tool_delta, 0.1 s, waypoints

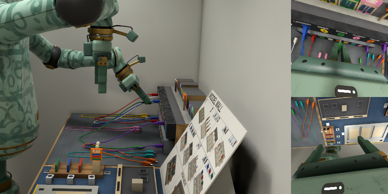R -115 240 1171, 0 100 0, 18 0 -98, 110. L 17 394 1642, 65 76 2, 2 1 -100, 11. Base. Camera 539, 1 23 97, 100 -3 0

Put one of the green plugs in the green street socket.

R500500500 L498500519499500501489 B500500500
